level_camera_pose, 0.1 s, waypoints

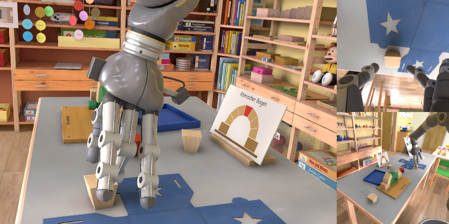R -87 233 504, -29 95 -12, 40 0 -92, 71, tips 0 -48 176, 30 122 160, 0 46 178, -30 125 157. Base. Camera 1041, 2 28 96, 100 -7 0
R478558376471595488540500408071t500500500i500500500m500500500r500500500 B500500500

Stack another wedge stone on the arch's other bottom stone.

R479561376472595487540500408064t500503500i500503497m500497500
